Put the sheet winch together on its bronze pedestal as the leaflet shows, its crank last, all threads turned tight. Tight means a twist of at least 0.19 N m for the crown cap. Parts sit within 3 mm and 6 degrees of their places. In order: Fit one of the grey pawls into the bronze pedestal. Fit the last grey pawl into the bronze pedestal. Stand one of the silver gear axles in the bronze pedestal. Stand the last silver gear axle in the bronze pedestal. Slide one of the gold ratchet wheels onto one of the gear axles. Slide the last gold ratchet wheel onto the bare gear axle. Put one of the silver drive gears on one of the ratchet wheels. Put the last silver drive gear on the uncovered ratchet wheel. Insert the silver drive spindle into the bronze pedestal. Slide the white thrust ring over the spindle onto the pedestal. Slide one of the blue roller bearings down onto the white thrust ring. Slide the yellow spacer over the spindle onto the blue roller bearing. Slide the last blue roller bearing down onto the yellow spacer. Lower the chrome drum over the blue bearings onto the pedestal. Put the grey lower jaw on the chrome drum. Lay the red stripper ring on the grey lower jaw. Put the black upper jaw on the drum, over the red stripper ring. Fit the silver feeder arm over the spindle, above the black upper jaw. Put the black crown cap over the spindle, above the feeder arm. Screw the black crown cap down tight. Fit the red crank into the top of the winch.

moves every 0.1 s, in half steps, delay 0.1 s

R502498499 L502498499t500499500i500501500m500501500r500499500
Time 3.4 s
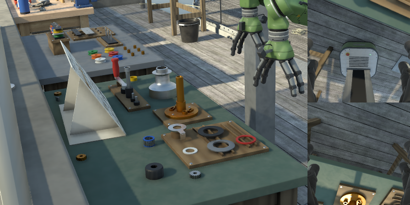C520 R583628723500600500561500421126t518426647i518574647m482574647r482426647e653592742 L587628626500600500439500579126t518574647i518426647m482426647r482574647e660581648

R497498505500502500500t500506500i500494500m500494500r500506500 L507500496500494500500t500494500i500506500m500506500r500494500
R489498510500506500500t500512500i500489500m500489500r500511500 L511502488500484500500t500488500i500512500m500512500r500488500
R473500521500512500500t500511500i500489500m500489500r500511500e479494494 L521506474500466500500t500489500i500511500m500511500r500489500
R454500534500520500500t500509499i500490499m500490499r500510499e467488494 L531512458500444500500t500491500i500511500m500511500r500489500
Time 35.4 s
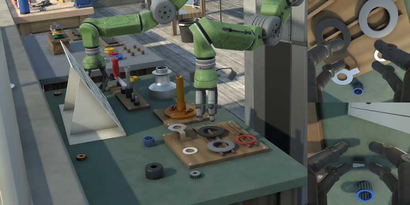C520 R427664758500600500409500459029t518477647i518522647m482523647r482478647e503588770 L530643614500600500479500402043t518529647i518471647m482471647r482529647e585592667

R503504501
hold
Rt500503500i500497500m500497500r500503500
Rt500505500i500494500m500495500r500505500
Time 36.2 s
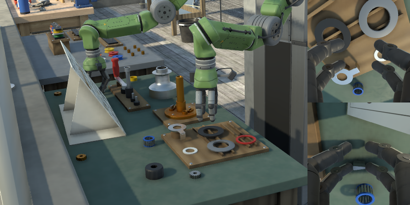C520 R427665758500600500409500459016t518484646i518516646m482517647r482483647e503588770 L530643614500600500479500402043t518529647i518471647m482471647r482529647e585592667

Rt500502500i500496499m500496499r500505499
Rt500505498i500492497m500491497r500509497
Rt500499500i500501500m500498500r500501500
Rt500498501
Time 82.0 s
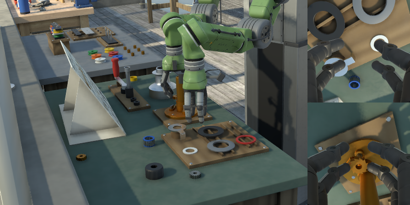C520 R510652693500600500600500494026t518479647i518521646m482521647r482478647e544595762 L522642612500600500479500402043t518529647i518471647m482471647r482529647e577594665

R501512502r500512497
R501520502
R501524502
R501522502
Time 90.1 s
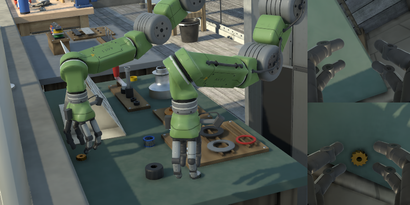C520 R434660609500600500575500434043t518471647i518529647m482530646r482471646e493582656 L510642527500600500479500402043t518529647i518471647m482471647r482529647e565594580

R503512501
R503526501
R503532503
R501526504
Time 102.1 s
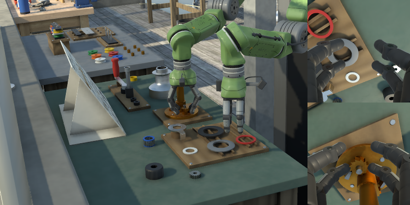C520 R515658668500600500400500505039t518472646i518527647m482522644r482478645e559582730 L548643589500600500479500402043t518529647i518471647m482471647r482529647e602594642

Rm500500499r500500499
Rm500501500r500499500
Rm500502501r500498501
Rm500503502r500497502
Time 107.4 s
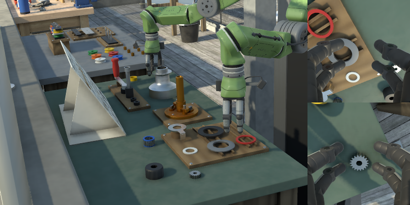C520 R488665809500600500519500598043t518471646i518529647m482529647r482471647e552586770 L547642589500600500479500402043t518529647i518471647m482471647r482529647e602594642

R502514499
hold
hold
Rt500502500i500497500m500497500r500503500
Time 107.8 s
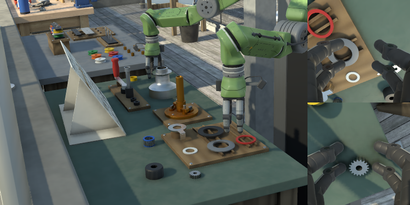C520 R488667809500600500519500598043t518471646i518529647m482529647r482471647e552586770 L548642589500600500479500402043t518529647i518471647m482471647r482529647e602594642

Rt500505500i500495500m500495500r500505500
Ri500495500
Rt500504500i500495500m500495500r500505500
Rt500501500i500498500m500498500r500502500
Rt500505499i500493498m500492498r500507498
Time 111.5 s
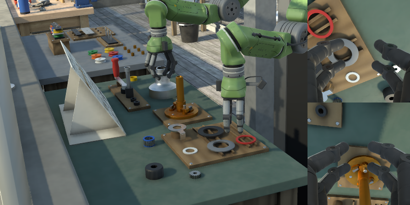C520 R500640702500600501592500540026t518479646i518521647m482521647r482479646e563588745 L548642589500600500479500402043t518529647i518471647m482471647r482529647e602594642

R548554447498516501500
R533542466497512499500
R518528484
R506516494
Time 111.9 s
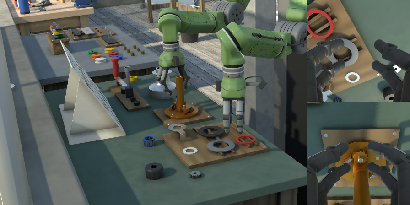C520 R508649693500600500595500531026t518479646i518521647m482521647r482479646e565592744 L548643589500600500479500402043t518529647i518471647m482471647r482529647e602594642

R502508499
R501502502
hold
hold
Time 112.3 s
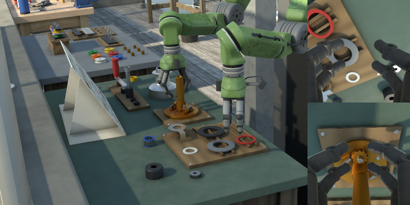C520 R508650693500600500595500532026t518479646i518521647m482521647r482479646e565593744 L548643589500600500479500402043t518529647i518471647m482471647r482529647e602594642

hold
hold
R501500504
hold
hold
R501498502
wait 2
R495494510t500494500i500506500m500506499r500494500
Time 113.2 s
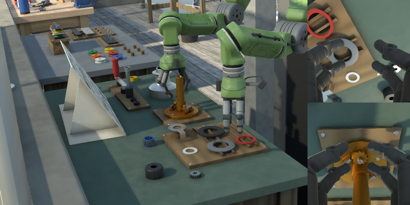C520 R508651693500600500595500532026t518479646i518521647m482521647r482479646e565593744 L548642589500600500479500402043t518529647i518471647m482471647r482529647e602594642

R485488520t500492500i500509500m500508499r500492500
R472476537
R459464554500498500500i500504500m500504500
R444452573500496500500
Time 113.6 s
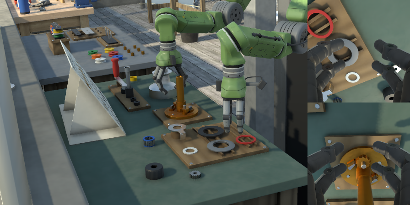C520 R502646700500600499595500532042t518471646i518529647m482528646r482471646e564591746 L548643589500600500479500402043t518529647i518471647m482471647r482529647e602594642

R434444589501494502500e477466507 Le497498499
R433440598
R434440601502496499500
R441450601502494499500
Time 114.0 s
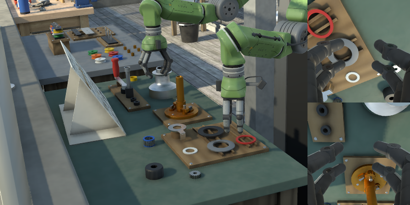C520 R489634719500600499594500535043t518471646i518529647m482529646r482471646e559584748 L548642589500600500479500402043t518529647i518471647m482471647r482529647e602594642

R446460604503494501500
R455474605503496501500
R463484607503496501500
R473498605501494502500
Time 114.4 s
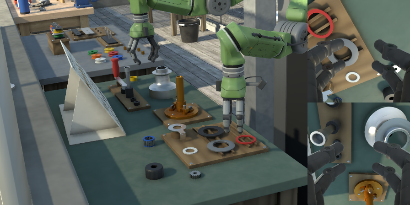C520 R479628741500600499592500539043t518471646i518529647m482529646r482471646e554580752 L547642589500600500479500402043t518529647i518471647m482471647r482529647e602594642

R481510609501494502500
R492526610502496499500
R501538611502496499500
R511552612503496501500
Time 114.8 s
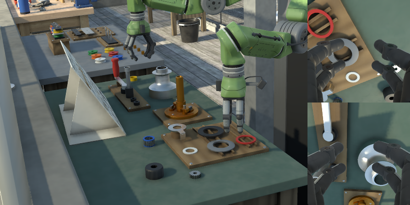C520 R476633764501600499591500542043t518471646i518529647m482529646r482471646e552581757 L548642589500600500479500402043t518529647i518471647m482471647r482529647e602594642

R518560612501494502500
R527564613
R532564616503496501500
R537566614503496501500
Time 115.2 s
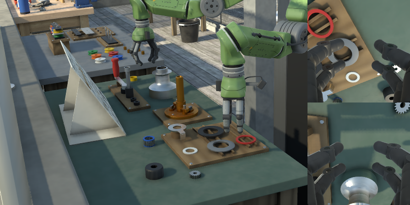C520 R481646788500600499589500545043t518471646i518529647m482529646r482471646e554585763 L547642589500600500479500402043t518529647i518471647m482471647r482529647e602594642

R539562607503494501500
R537554593
R531544576502496499500
R521528552
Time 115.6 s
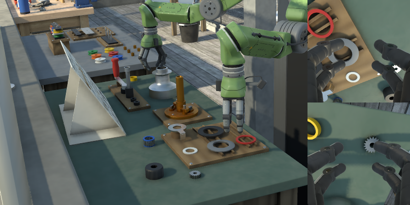C520 R489658807500600499588500548043t518471646i518529647m482529646r482471646e554588768 L547642589500600500479500402043t518529647i518471647m482471647r482529647e602594642

R514516531
R509506514
hold
hold
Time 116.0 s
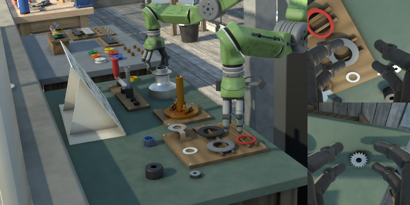C520 R490661812500600500588500548043t518471646i518529647m482529646r482471646e554588770 L547642589500600500479500402043t518529647i518471647m482471647r482529647e602594642

hold
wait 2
R501498497
hold
hold
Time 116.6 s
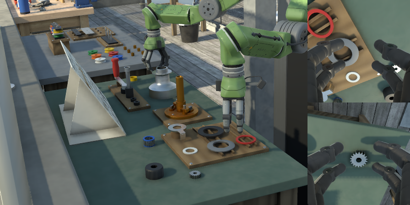C520 R490660811500600500588500548043t518471646i518529647m482529646r482471646e554588770 L547642589500600500479500402043t518529647i518471647m482471647r482529647e602594642

hold
R503512501
R503526503
R503530501
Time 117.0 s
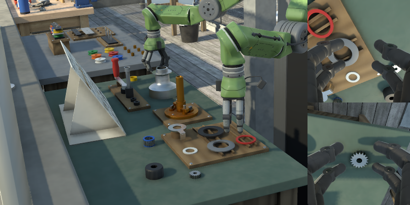C520 R490663812500600500588500548043t518471646i518529647m482529646r482471646e554589770 L547642589500600500479500402043t518529647i518471647m482471647r482529647e602594642

R502526499
R502514499501500502500
hold
hold
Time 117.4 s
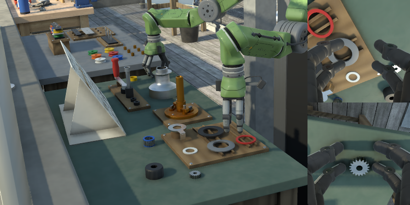C520 R490667812500600500588500548043t518471646i518529647m482529646r482471646e554590770 L547642589500600500479500402043t518529647i518471647m482471647r482529647e602594642

Rt500502500i500497500m500498500r500502500
Rt500504500i500495500m500496500r500505500
Rt500504500m500496500
Rt500504500i500495500m500496500r500505500
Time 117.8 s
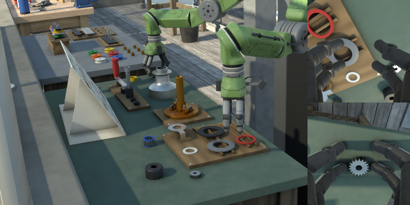C520 R490667812500600500588500548036t518474646i518526647m482526646r482474646e554590770 L547642589500600500479500402043t518529647i518471647m482471647r482529647e602594642

Rt500504500i500496500m500496500r500504500
Rt500503499i500495499m500495499r500505499
Rt500506498i500491497m500491497r500510497
Rt500507498i500488496m500487496r500513496
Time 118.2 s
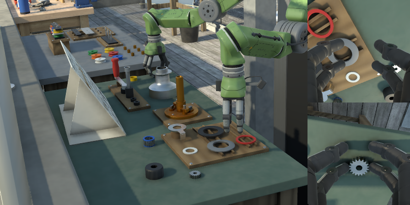C520 R490667811500600500588500548025t518479645i518520645m482523646r482477646e554590770 L547642589500600500479500402043t518529647i518471647m482471647r482529647e602594642

hold
Rt500503499
Rt500495502i500509504m500499501r500501501
hold
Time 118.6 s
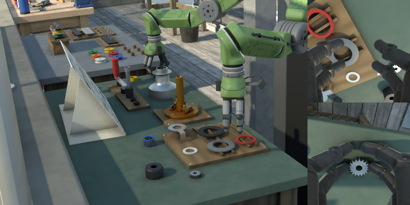C520 R490667812500600500588500548014t518483644i518513644m482523646r482478646e554590770 L547642589500600500479500402043t518529647i518471647m482471647r482529647e602594642

Ri500509503
Rr500502500
Rm500497500
Rr500503500
R502496499m500496500
R501488497
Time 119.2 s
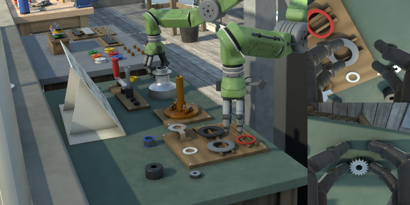C520 R490666812500600500588500548027t518479646i518522647m482523647r482477647e554590770 L547642589500600500479500402043t518529647i518471647m482471647r482529647e602594642

R496472487m500496499r500504499
R490458470m500496499
R483444449500502500500r500505498e503480482 Le499498496
R477434430m500495498
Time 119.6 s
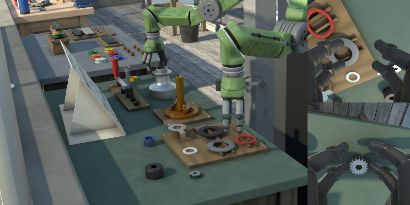C520 R489660807500600500588500548027t518479646i518522647m482523648r482477648e555588767 L547642589500600500479500402043t518529647i518471647m482471647r482529647e602594642

R470426409500504500500r500505498
R466426397498504501500
R466428391498506501500r500506498
R472436389
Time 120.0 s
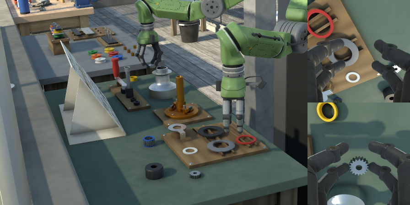C520 R482646788499600501589500546027t518479646i518522647m482523647r482477647e555584762 L547642589500600500479500402043t518529647i518471647m482471647r482529647e602594642

R478446389497504499500m500494498
R485460391497504499500
R492474393498506501500
R499486393498506501500r500506498
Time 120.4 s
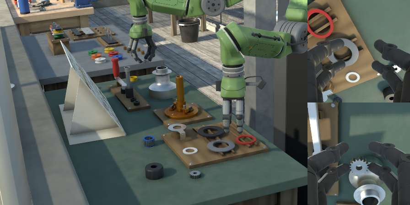C520 R477636765500600501590500543027t518479646i518522647m482523647r482477647e554582756 L547642589500600500479500402043t518529647i518471647m482471647r482529647e602594642

R508494396m500493498r500507498
R516496396498504501500
R526500399497506499500
R533500401
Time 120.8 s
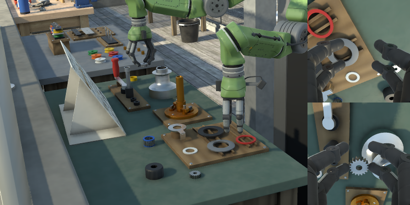C520 R478634743499600501592500539027t518479646i518522647m482523647r482477647e555583752 L547642589500600500479500402043t518529647i518471647m482471647r482529647e602594642

R544500402498504501500
R551498404500504500500m500492498r500508499
R557500404500506500500
R562506406
